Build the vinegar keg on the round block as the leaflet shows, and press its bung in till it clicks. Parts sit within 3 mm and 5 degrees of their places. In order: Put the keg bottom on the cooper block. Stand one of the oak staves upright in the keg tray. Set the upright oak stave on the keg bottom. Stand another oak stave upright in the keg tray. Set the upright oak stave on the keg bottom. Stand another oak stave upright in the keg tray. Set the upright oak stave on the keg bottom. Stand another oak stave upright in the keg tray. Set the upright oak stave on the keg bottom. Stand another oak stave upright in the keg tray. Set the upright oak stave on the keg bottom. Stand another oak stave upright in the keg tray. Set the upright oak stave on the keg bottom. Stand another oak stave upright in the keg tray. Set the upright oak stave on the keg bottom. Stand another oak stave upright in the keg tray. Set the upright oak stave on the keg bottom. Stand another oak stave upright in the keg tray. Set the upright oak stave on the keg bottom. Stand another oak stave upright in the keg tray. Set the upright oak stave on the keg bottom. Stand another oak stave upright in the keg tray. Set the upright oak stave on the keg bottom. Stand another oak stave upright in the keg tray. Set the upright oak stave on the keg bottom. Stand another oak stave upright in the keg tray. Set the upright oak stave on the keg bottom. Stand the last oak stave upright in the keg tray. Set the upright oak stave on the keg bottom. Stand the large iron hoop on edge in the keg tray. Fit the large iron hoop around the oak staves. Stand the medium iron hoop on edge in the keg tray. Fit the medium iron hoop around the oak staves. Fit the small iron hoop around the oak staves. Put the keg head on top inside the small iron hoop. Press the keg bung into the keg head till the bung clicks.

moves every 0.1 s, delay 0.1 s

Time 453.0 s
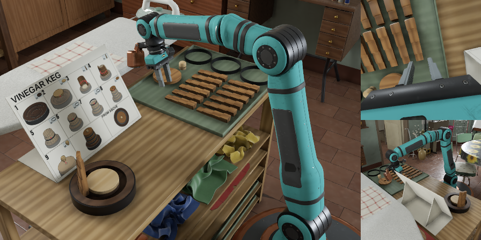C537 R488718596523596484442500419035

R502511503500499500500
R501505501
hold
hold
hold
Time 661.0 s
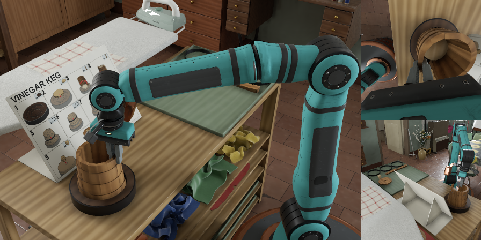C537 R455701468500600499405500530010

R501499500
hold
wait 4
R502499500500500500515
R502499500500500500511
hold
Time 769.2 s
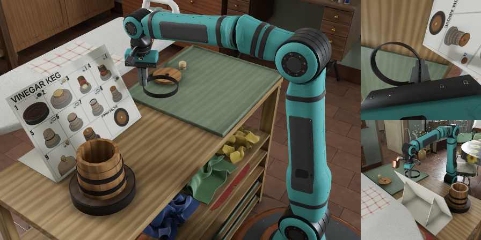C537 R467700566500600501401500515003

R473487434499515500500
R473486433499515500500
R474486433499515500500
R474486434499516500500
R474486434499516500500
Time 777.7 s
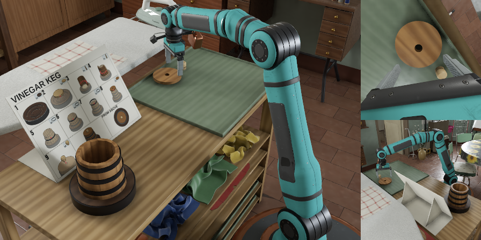C537 R495723638500600499458500591110

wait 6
R499498497
hold
hold
hold
hold
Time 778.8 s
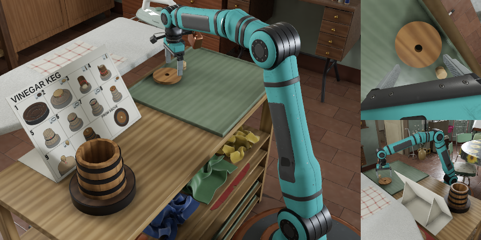C537 R495723638500600500458500591110

R502507500
R504515502
R504521502
R502521500
R498515497
R495508496
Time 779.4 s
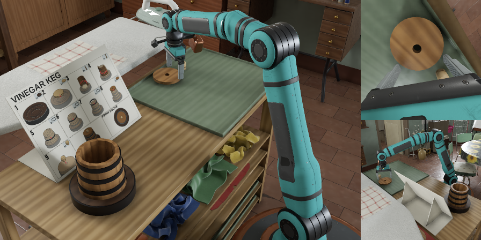C537 R496730639500600499458500591110

hold
hold
hold
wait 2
R500499499500499500493
hold
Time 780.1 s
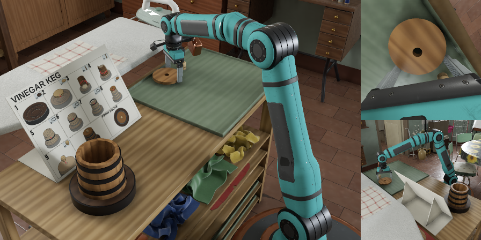C537 R495731638500600500458500591110

hold
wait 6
R500499498501500500490
hold
hold
R500499499
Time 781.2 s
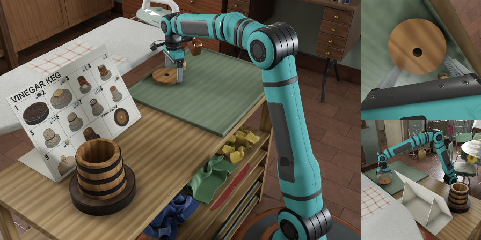C537 R495731638500600500457500590109

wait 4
R500486499
R499473497
R497460487
R493456474500499500500
R489463456500498500500
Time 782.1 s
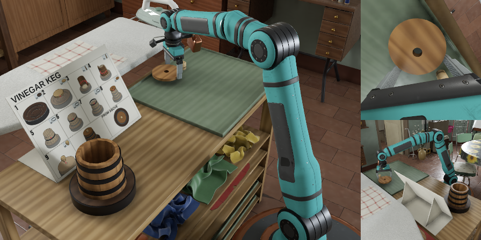C537 R494725637500600500457500590109

R485472443500496500500
R482480434499496500500
R482483432499496500500
R481484431499496500500
R481484431500496500500
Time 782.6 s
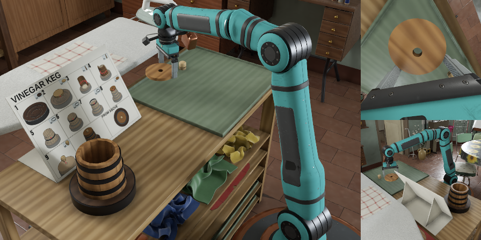C537 R488714616500600500454500589109

R481484430500495501500
R481484431500495501500
R481483431499495501500
R482484431499496500500
R482484431499496500500
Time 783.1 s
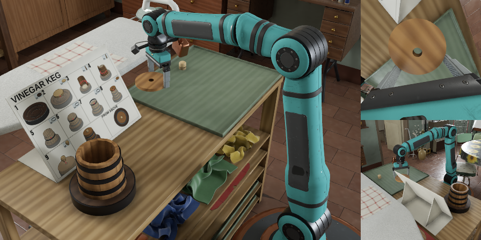C537 R480708588500600501448499586109

R482484431499496500500
R481484431499496500500
R481484431499496500500
R481484431499496501500
R482484431499496501500
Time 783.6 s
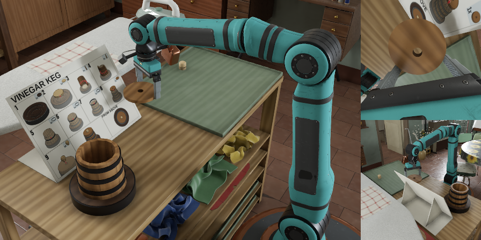C537 R472703561501600501444500583109

R482484431499495501500
R481484431499495500500
R481484431500495500500
R481484431500496500500
R482484431499496500500
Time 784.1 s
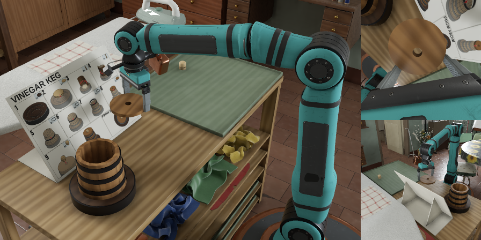C537 R464697533500600501438500579109

R482484431499496501500
R482484431499496501500
R482484431499496501500
R481484431499496500500
R481485432499495500500
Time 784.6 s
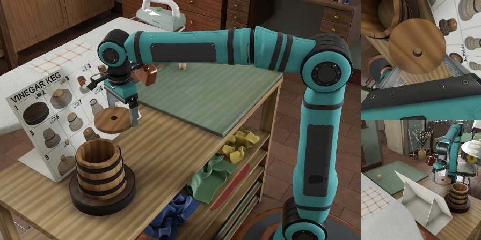C537 R456691505500600501434499575109

R482487435499496500500
R484491441499496500500
R489501457
R493510474
R497513489
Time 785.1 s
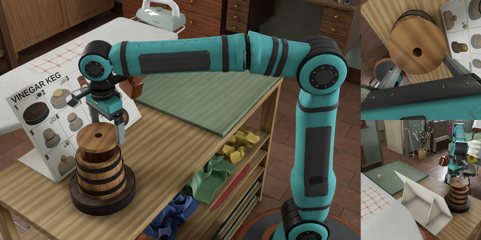C537 R449687480500600501430500572109

R499510496
hold
R501501499
hold
hold
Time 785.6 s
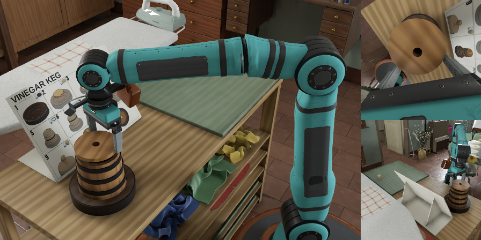C537 R448691477500600500430500571109

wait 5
R503498501
R503498502
hold
hold
hold
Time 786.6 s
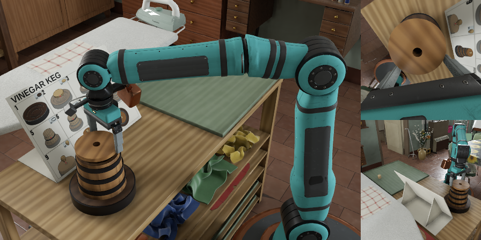C537 R448691478500600500430500571109

R501500500
R500502501
R500502501
hold
hold
hold
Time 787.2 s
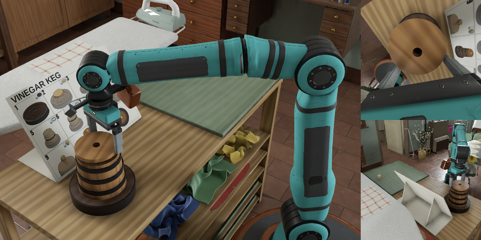C537 R448692478500600500430500571109

hold
R501499500
R501500500
R501501500
R501503500
R501504500
R502506500
R502498500
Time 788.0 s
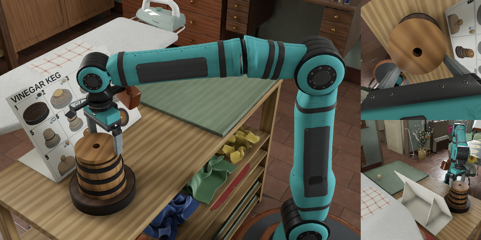C537 R448693478500600500430500571109

hold
hold
hold
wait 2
R501496501
R501494501
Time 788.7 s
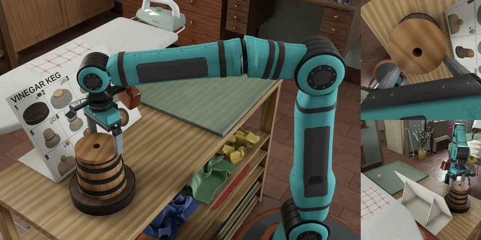C537 R448693478500600500430500571109

R500494501
hold
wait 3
R502499500
hold
R502501500
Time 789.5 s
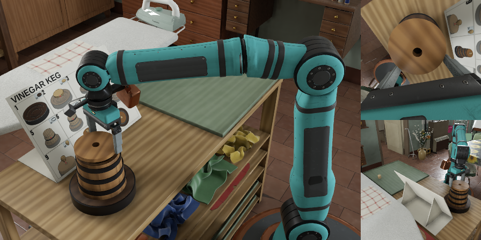C537 R447692478500600500430500571109

R502503500
R502505500
R502506500
R501498500
hold
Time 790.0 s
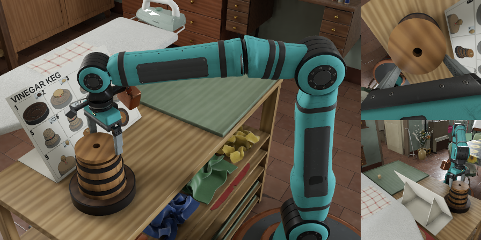C537 R448693478500600501430499571109

hold
hold
hold
hold
R503496499
R503494499
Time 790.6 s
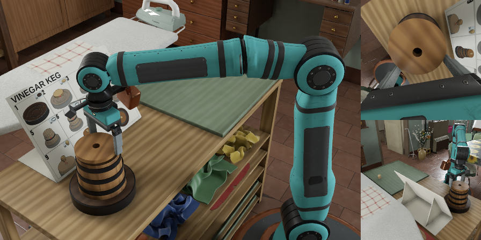C537 R448693478500600500430500571109

R503494498
hold
hold
R502498500
hold
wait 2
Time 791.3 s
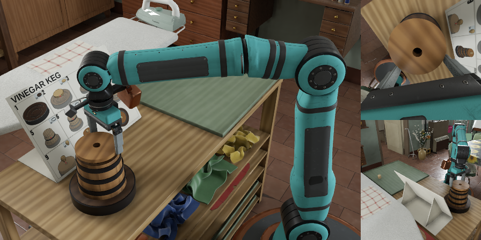C537 R448692478500600500430500571109

R501500501
R501501501
R501504501
R501505500
R502505500
R502505500
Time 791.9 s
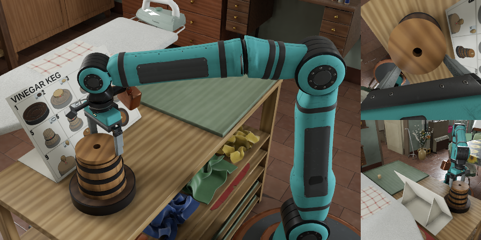C537 R448694478500600500430500571109

R502504500
hold
hold
R501498500
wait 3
R502499500500500500514
hold
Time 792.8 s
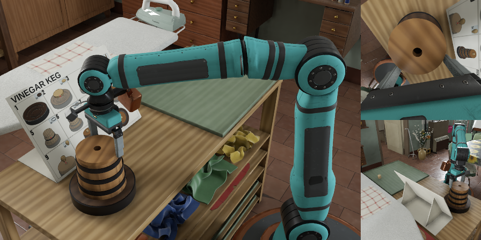C537 R448695478500600500430500571109

hold
hold
R504499504
R507498507
R508492508
R508483507501499501500
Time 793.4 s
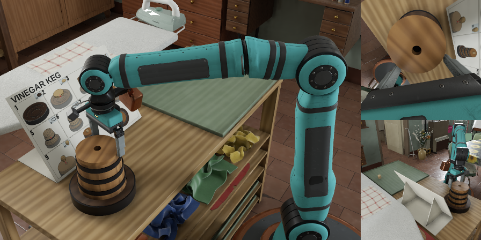C537 R450695479501600500430500571110

R506469505
R506459506
R508460516500500500500
R512470531500501500460
R516487550500501500460
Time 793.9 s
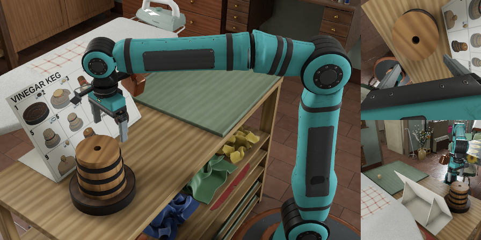C537 R452683483500600501429499571110

R520502564500501500460
R523512574500501500461
R524517578
R525518579
R525518579
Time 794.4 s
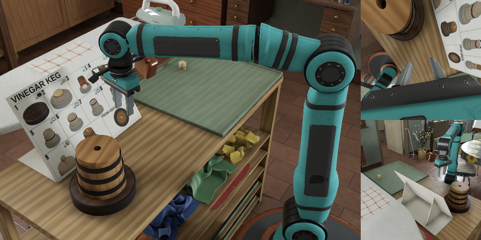C537 R460685509500600500430500572046

R525518580501501500500
R525518580
R525518580
R525518580501501500500
R525518579
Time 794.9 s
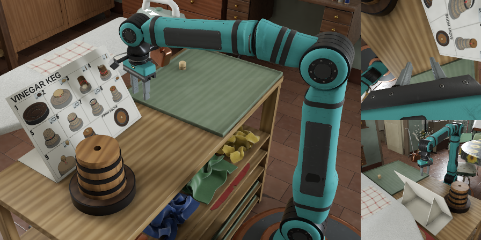C537 R469693541500600500431500572046

R525519580
R524519580501501500500
R524519580
R524518580
R524518579501501500500
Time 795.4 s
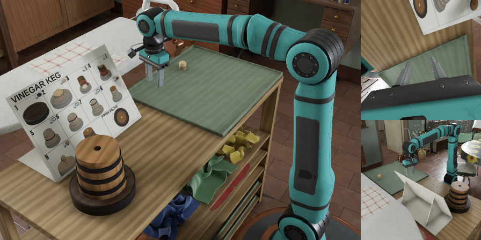C537 R479701574500600500432500573046

R524518579
R524519579
R524519580
R524519580501501500500
R524518580
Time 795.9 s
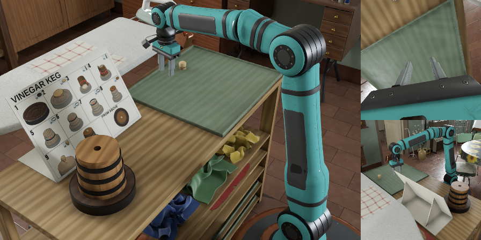C537 R489708606500600500432500573046

R524519579
R524519579
R523519578500501499500
R521517573
R519515566
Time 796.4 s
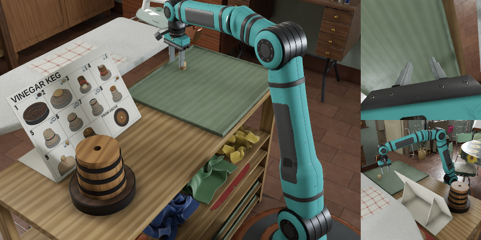C537 R499716638500600499433500574046

R515512551501501500500
R511508536
R507504521
R503502511
R502500505
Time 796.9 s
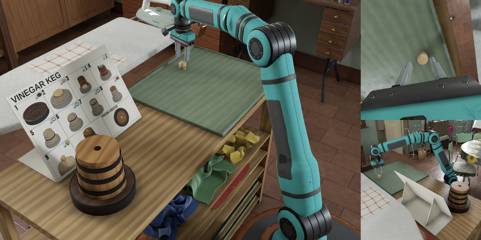C537 R504721655500600499434500575046

R501499502
hold
hold
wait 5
R499498497
hold
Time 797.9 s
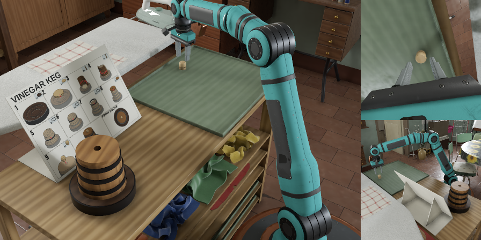C537 R505721657500600500434500575046

hold
hold
hold
R499508499
R498517499
R498524498
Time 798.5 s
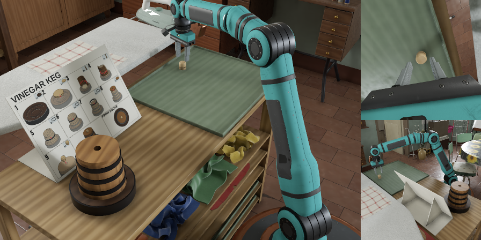C537 R504722656500600500434500575046

R499523498
R500515498
hold
R500501499
hold
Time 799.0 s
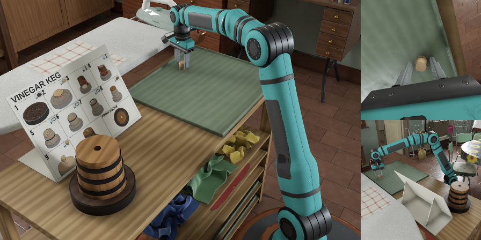C537 R504729656500600500434500575046

R500499499500500500460
R500499499500500500460
R501499499500500500469
hold
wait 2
R500485499
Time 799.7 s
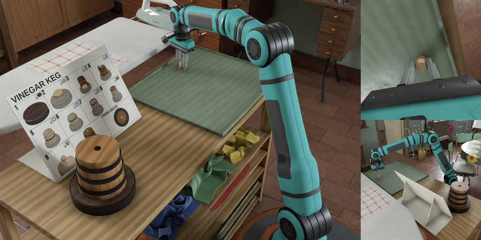C537 R504730656500600500434500575030

R499472497
R496460486
R492458472
R486465455
R482473442
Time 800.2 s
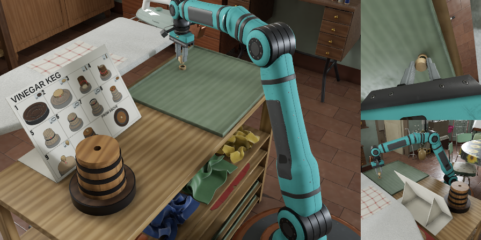C537 R503720653500600500434500575030

R479481434
R479483431
R479484431
R478484430
R478485430
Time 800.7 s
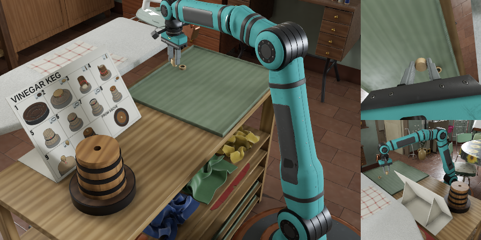C537 R495711628500600500434500575030

R478485430
R478485430
R478485430
R479485430
R479485430
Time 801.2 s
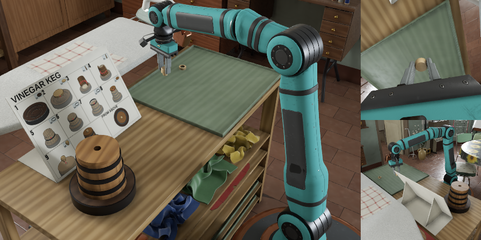C537 R485706600500600500434500575030

R479485430
R478485431
R478485431
R478485431
R479484431
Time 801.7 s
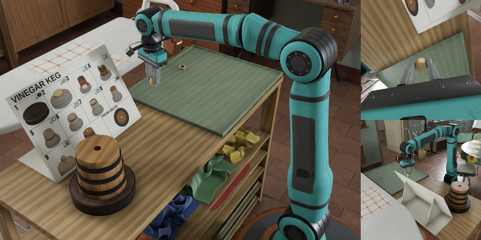C537 R476700573500600500434500575030

R479485430
R479485430
R479485430
R478485431
R478485431
